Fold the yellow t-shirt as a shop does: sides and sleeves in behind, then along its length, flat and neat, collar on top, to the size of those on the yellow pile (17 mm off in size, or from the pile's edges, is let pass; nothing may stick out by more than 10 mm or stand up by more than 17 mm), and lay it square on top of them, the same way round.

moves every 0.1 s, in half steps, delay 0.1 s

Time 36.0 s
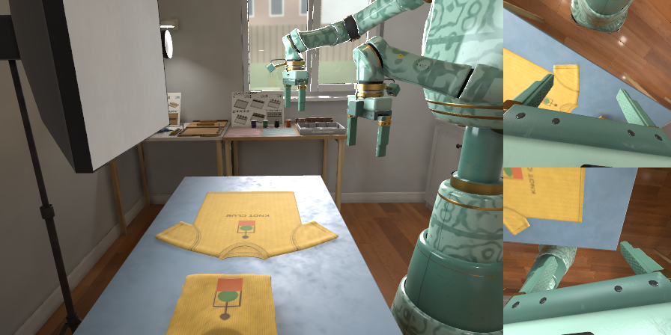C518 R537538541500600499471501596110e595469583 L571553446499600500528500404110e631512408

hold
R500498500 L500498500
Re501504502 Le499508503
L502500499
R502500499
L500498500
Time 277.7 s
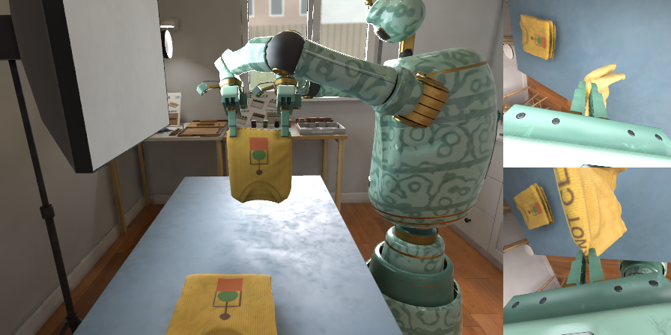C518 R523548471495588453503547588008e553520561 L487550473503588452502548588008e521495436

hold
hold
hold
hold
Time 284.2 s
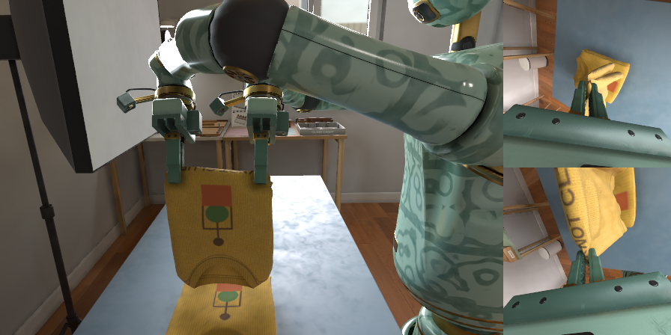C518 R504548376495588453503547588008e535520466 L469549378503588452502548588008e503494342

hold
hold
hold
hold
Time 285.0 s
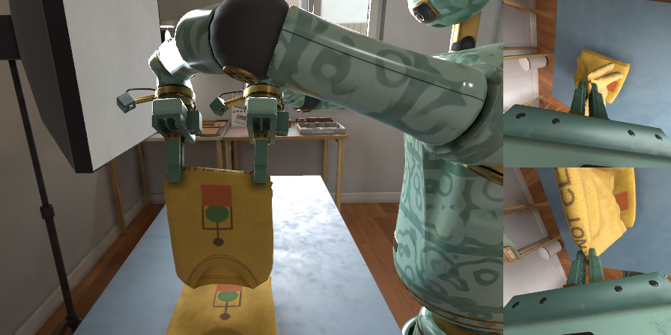C518 R504548376495588453503547588008e535520466 L469549378503588452502548588008e503494342

hold
hold
hold
hold
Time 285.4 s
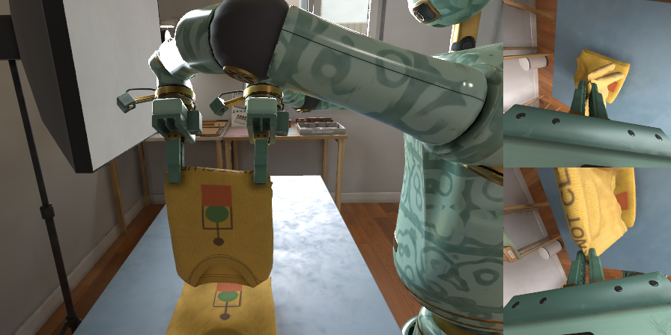C518 R504548376495588453503547588008e535520466 L469549378503588452502548588008e503494342

hold
hold
hold
hold
hold
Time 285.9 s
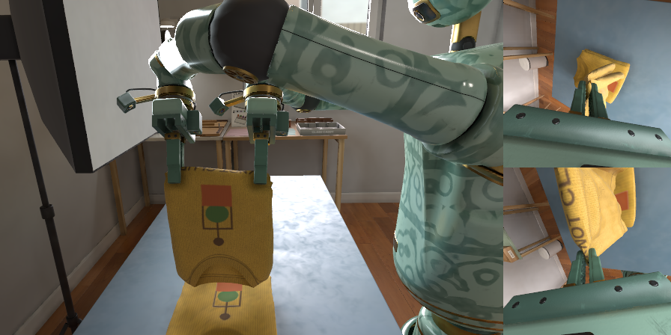C518 R504548376495588453503547588008e535520466 L469549378503588452502548588008e503494342

hold
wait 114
R502500478498500500500 L502498476
R502500456 L502498454498500500500
R501500444498498500500 L500498440
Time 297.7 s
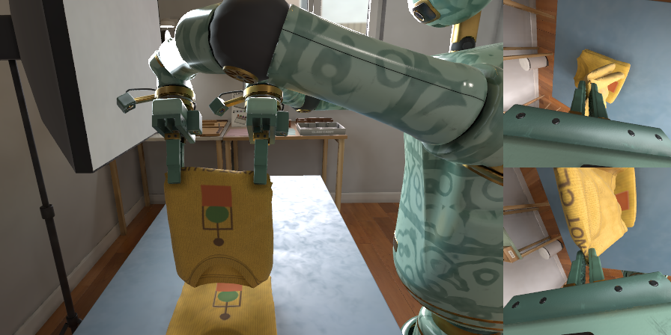C518 R505548373495588452503548588008e534520462 L469549375503588452502548588008e503494337

R501498444 L500498442496500502500
R501498448496500500500 L501498446
R501500448494500501500 L501498446496500500500e512486461
R501502448488500501500 L499502446490500499500
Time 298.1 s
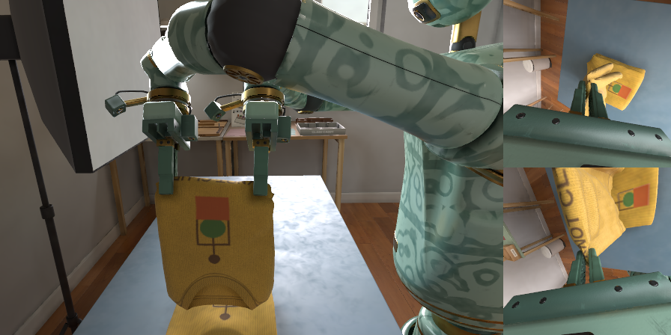C518 R504548362496587451502549587008e534519452 L468549363502587450502550587008e505492327

R501504450482500502500 L499504450482500500500
R500506454478500502500 L500506454478500500500
R500504454476500500500 L499504452476500502500
R501504450476500500500 L501504450476500502500
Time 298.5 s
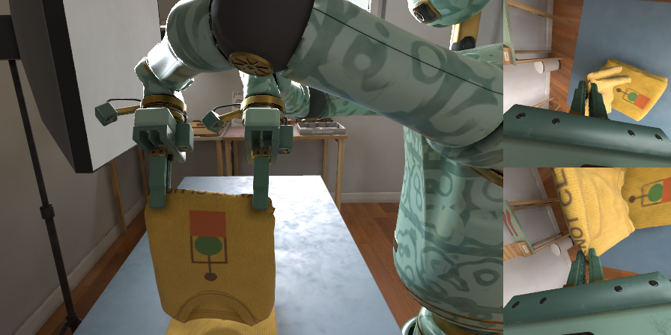C518 R504550351495580440502560580008e535526447 L468551352502580440502560580008e506491325

R501504450478500502500 L501504452478500500500
R499506452478500502500 L500504454478500500500
R499506452476500500500 L499504452476500500500
R499504452476500500500 L501504452476500500500
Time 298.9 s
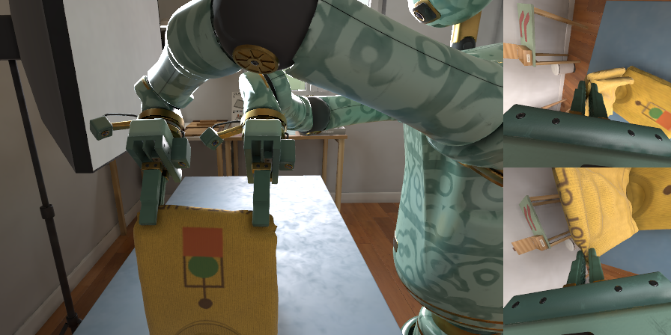C518 R504551341495571429501571571008e536531444 L468552342502570429502571571008e506491324

R503502451476500500500e505514485 L501504452478500500500
R507502449478500500500e498472496 L499504452478500500500
R506504455480500502500e490420501 L500504458480500500500
R496510476486502501500e492432503 L502510474486500501500
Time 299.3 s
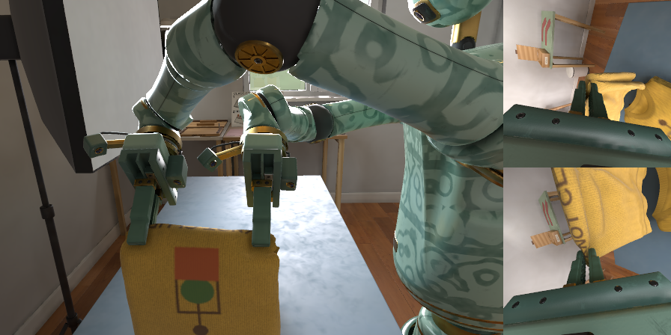C518 R505552329496556417501583556008e536528440 L468553331502556417502583556008e506492323

R492516499 L501516490
R498518504 L500518500
R502518502 L500518502
R502518500 L502518500
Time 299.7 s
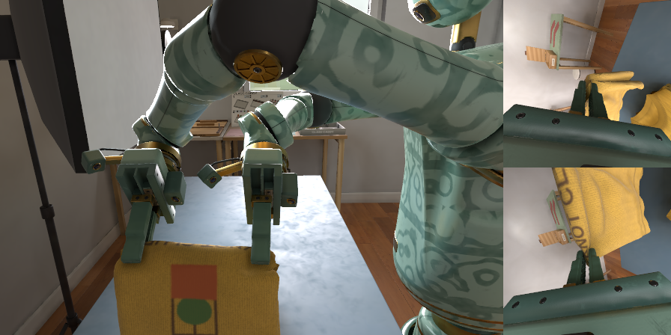C518 R503555328495553415502585553008e536526441 L468556329501553415501585553008e505494323

R502518500 L502516500
L500510500
hold
R502498500 L502498500
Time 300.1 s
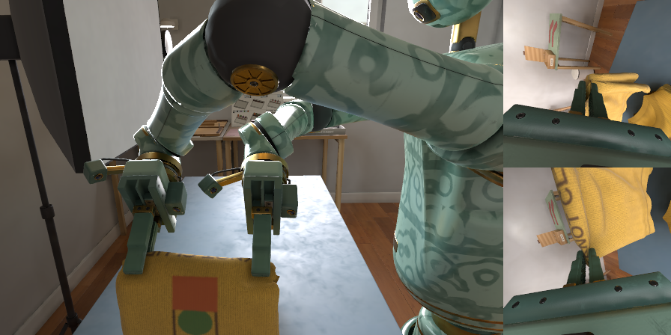C518 R504558328495553415502585553008e536528441 L467559329501553415501585553008e504496323

hold
hold
hold
hold
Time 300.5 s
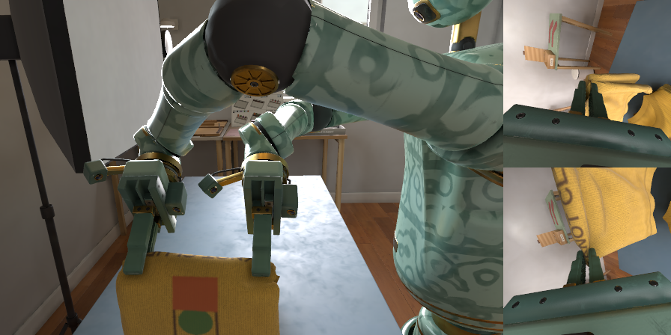C518 R504558328495553415502585553008e536528441 L468559328501553415501585553008e504496323

hold
hold
hold
hold
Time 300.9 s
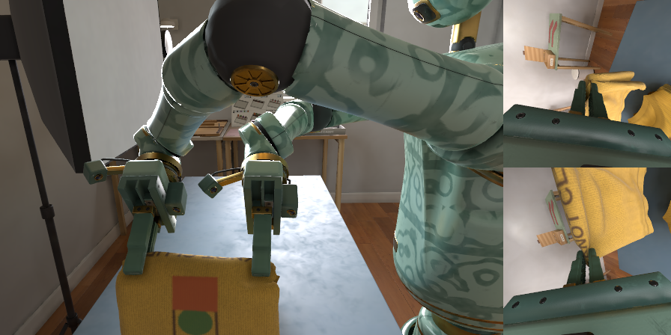C518 R504558328495553415502585553008e536528441 L468559328501553415501585553008e504496323

hold
hold
hold
hold
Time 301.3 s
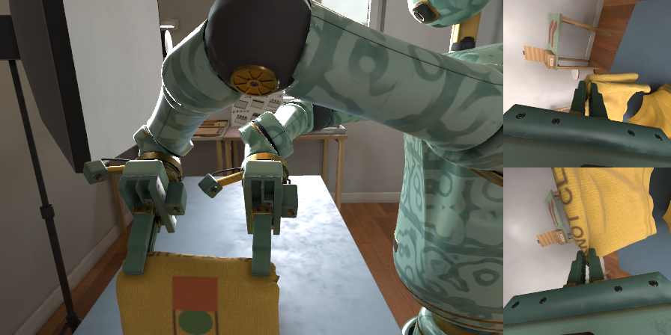C518 R504558328495553415502585553008e536528441 L468559328501553415501585553008e504496323

hold
hold
hold
hold
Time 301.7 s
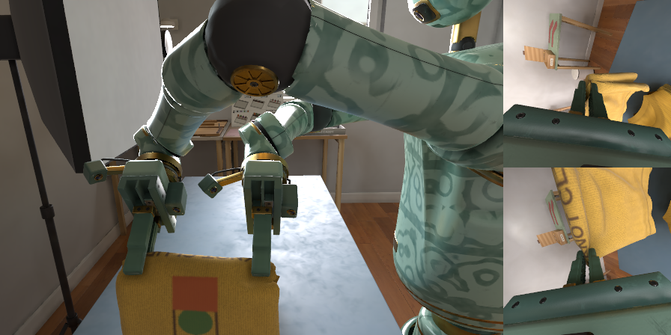C518 R504558328495553415502585553008e536528441 L468559328501553415501585553008e504496323

hold
hold
hold
hold
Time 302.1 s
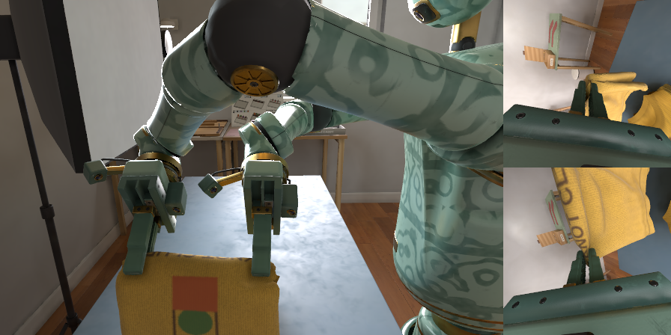C518 R504558328495553415502585553008e536528441 L468559328501553415501585553008e504496323

hold
hold
hold
hold
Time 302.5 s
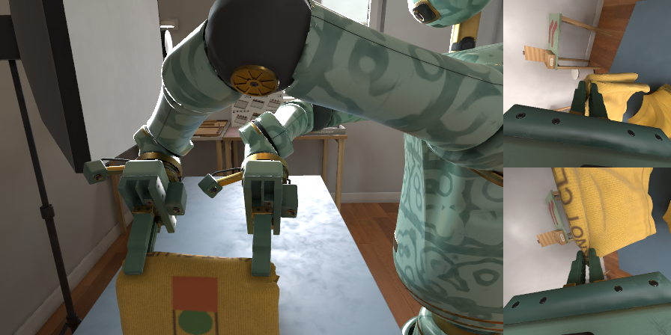C518 R504558328495553415502585553008e536528441 L468559328501553415501585553008e504496323

hold
hold
hold
hold
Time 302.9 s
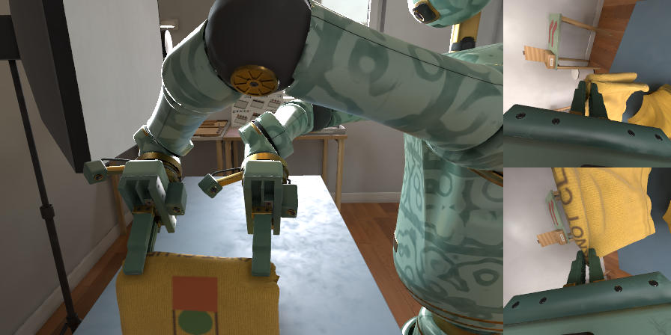C518 R504558328495553415502585553008e536528441 L468559328501553415501585553008e504496323

hold
hold
hold
hold
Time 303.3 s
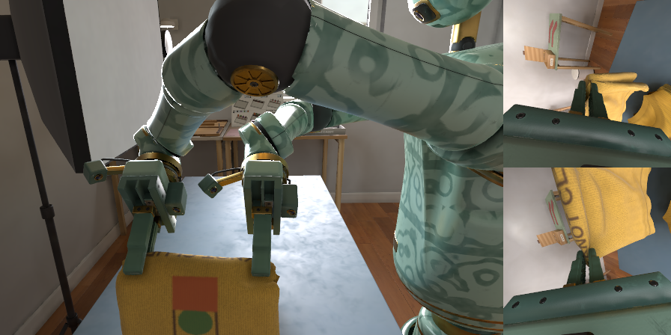C518 R504558328495553415502585553008e536528441 L468559328501553415501585553008e504496323

R500508500e504522502 L502508500
R498516502e504532500 L502516500
R498514502e502522500 L500520500
Re500508500 L500518500
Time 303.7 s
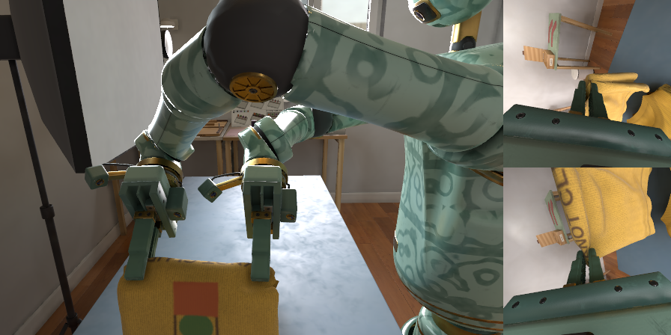C518 R503561328495553415502585553008e537532440 L468562328501553415501585553008e504498323

L502512500
hold
R502498500500500502500
hold
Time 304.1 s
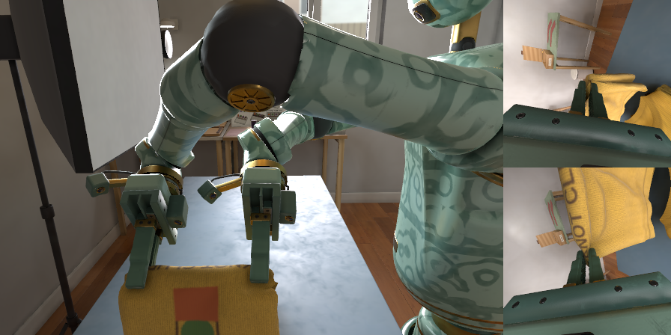C518 R503561328494553415501585553008e536532440 L468564328501553415501585553008e503499323

hold
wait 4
L500498500498498500500
hold
hold
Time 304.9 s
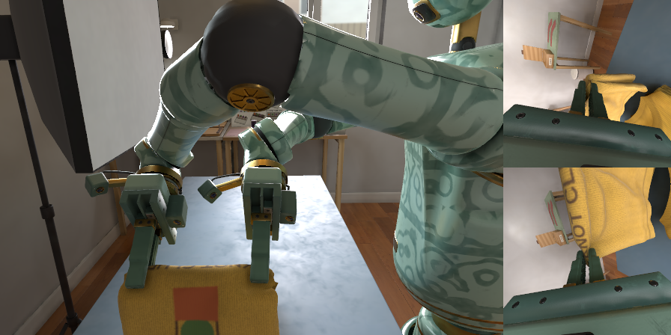C518 R503561328494553415501585553008e536532440 L467564328502553415501585553008e503499324

hold
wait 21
R503510508498500500500 L501504510
R503522514 L502512518498500500500
R504526520496500498500 L500516522
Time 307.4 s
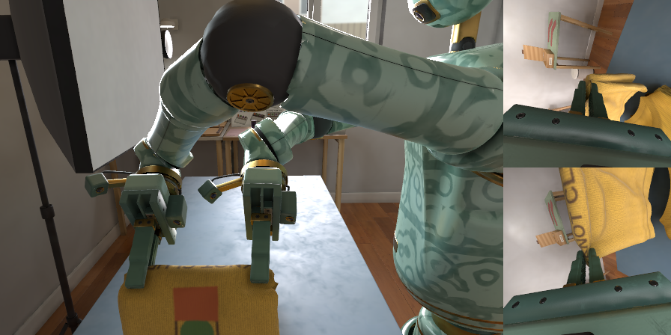C518 R503562329494553415501585553008e536534442 L467565330502553415501585553008e502500326

R504524520 L500514520498500500500
R504516520 L502508522
R502506520 L502502522
R502500522502500500500 L502500522502500500500
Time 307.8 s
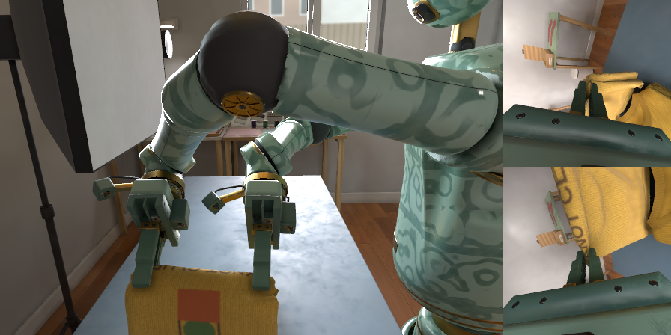C518 R504567332494551414502586551008e536537446 L467567334502552414501586552008e501501329

R502500522504500500500 L502500522
R502500522 L502500522502500500500
R502502522502500500500 L502500522502500500500
R502500522 L502500522502500500500
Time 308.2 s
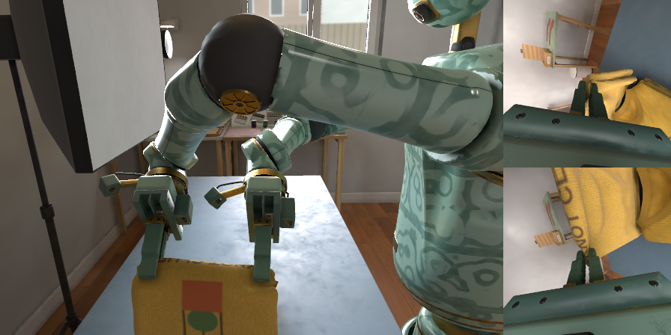C518 R504567337494553415502585553008e536536450 L468568338502553415501585553008e501501333

R502500522502500500500 L500502522502500500500
R502504524 L500504524502500500500
R502508526502498500500 L502508526502500500500
R502510526502498500500 L502510526502500500500
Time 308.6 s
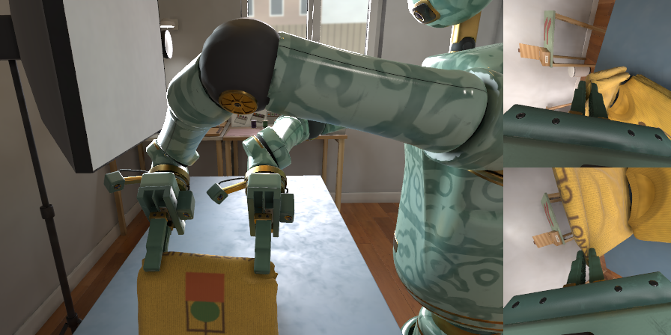C518 R504568343494554416502584554008e536536456 L468569344502554416501584554008e500502338

R502510526502500500500 L502510526502500500500
R502512526504500500500 L500510526504500502500
R502510526 L500510526
R502510526502500500500 L502510526502500500500e498514516
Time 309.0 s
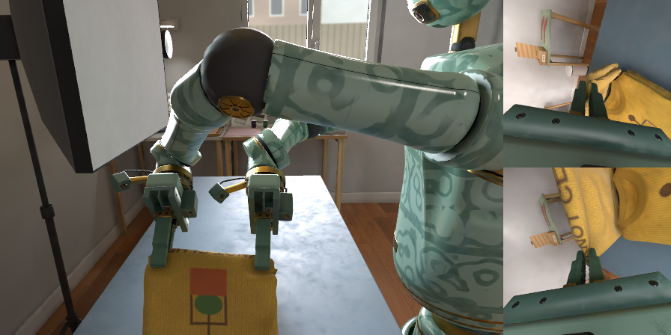C518 R504570349495556417502583556008e536537461 L468571350502556417501583556008e500504342

R502510526502500500500 L502510526e497518514
R502510522 L500510522e499514514
R502512518 L500510518e500510518
R502512518 L502510518
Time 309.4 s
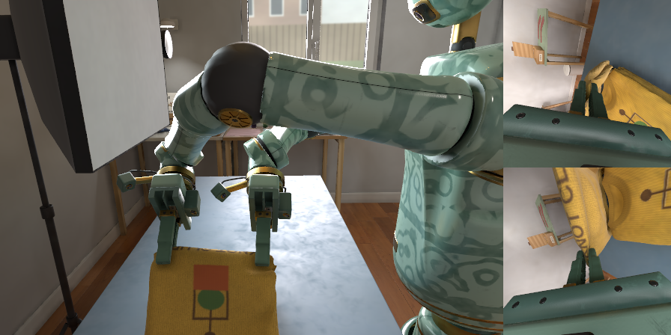C518 R504573354495557418502582557008e537538465 L468574355502557418501582557008e499507346

R502512518 L502512518
R502510518 L502512518
R504512516 L502510518
R502512518 L502510516
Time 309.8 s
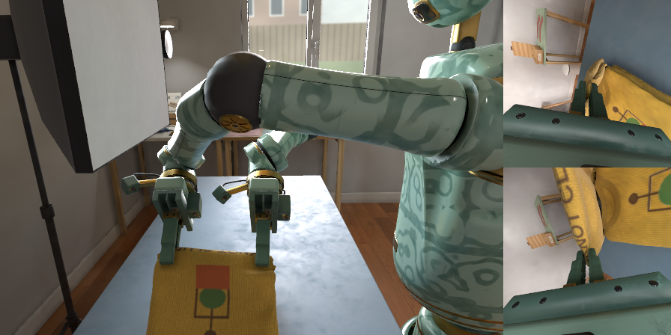C518 R504575357495557418502582557008e537540469 L468576358502557418501582557008e499510350

R502510516 L502510516
R501506510 L501506510
hold
hold
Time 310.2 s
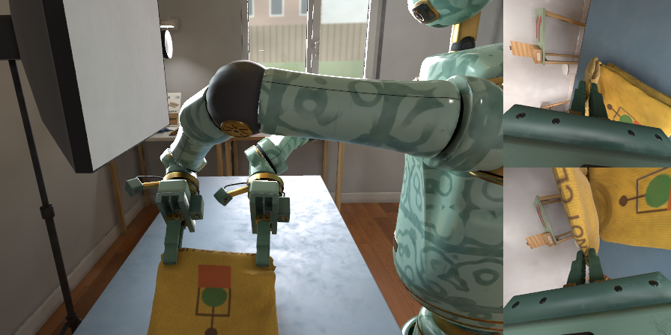C518 R504578360495557418502582557008e538541471 L468578361502557418501582557008e499511352

L502498500
R502498500
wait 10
R501504506 L501504508
R501510514500500502500 L501510514
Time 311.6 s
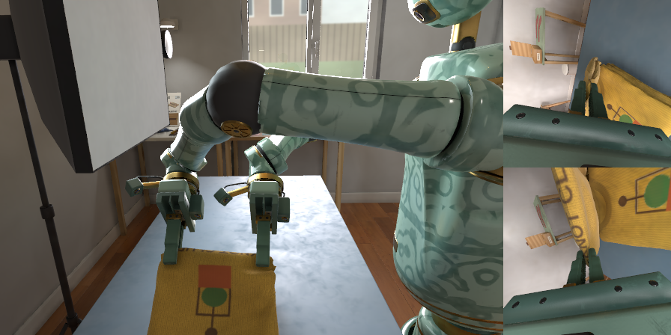C518 R504577360495557418502582557008e538541471 L468578361502557418501582557008e499511353

R502512518 L502514518
R504512518 L504514516502500500500
R502514516 L504512516
R502514516 L502512516
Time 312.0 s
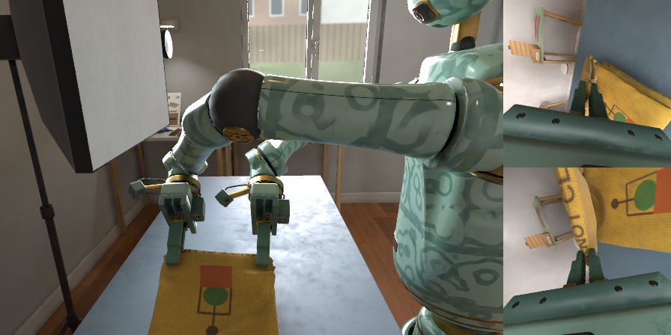C518 R504580364494557418501582557008e539543474 L468581364503557418501582557008e500514356

R502512516 L502512518500502502500
R502512516 L502512516
R502512516 L502512516
R502512516 L502514516
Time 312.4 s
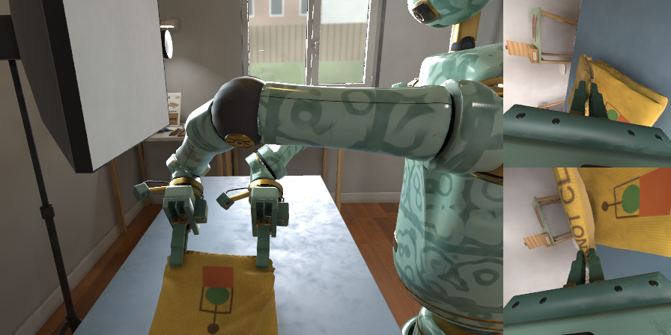C518 R504583367494557418501582557008e541545477 L468584368501558418501582558008e500517359

R502514516 L504516516
R502518516 L502516516
R504518516 L502516516
R502518516 L502516516
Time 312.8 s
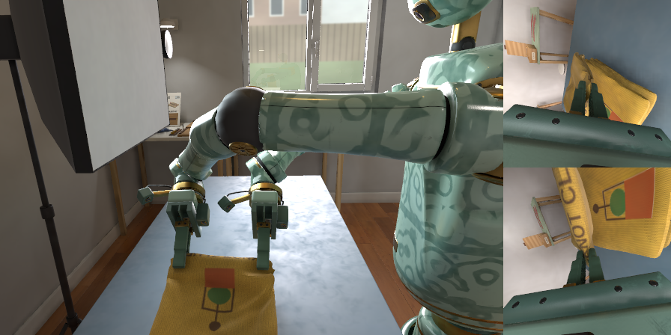C518 R505587371494557418501582557008e543548479 L469588372501558418501582558008e501521363

R502518518 L502516516
R502518518 L502518516
R502518516 L502518516
R502518516 L502518516
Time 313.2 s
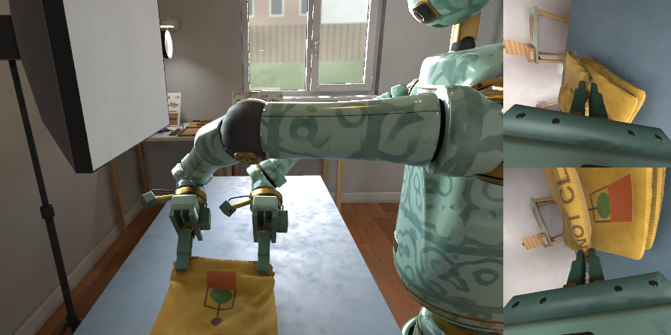C518 R505591374494557418501582557008e545551482 L469591375501558418501582558008e502525367

R502518516 L502518516
R501516514 L502516516
R501510510 L501510510
hold
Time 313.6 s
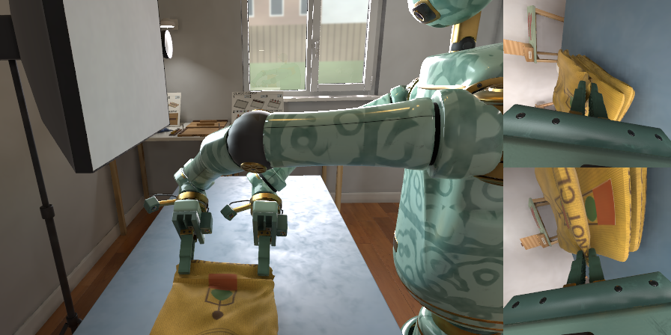C518 R505594377494557418501582557008e546553483 L469595378501558418501582558008e504529370

hold
hold
hold
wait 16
R502502504 L502500504
